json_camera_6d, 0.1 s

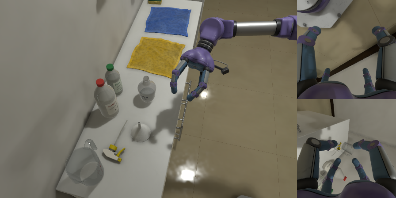R 131 -25 829, -44 90 2, -71 -33 -63, 75, tips 0 -52 179, 42 0 179, 0 42 179, -42 0 179. L 559 1034 978, -10 61 79, 97 24 -6, 195, tips 0 109 179, 109 0 179, 0 -109 179, -109 0 179. Camera 1708, -4 -55 -83
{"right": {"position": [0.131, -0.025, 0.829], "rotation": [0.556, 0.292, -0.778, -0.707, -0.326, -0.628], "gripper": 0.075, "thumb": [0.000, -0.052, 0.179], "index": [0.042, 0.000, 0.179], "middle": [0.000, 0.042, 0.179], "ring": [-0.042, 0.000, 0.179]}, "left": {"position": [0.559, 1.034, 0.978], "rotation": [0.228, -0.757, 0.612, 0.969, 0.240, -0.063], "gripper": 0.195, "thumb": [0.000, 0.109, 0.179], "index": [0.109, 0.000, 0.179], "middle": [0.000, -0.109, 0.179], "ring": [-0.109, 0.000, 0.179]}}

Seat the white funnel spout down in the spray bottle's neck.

{"right": {"position": [0.117, 0.011, 0.848], "rotation": [0.510, 0.226, -0.830, -0.686, -0.475, -0.551], "gripper": 0.060, "thumb": [0.000, -0.040, 0.179], "index": [0.037, 0.000, 0.179], "middle": [0.000, 0.037, 0.179], "ring": [-0.037, 0.000, 0.179]}, "left": {"position": [0.559, 1.034, 0.978], "rotation": [0.228, -0.757, 0.612, 0.969, 0.240, -0.063], "gripper": 0.195, "thumb": [0.000, 0.109, 0.179], "index": [0.109, 0.000, 0.179], "middle": [0.000, -0.109, 0.179], "ring": [-0.109, 0.000, 0.179]}}
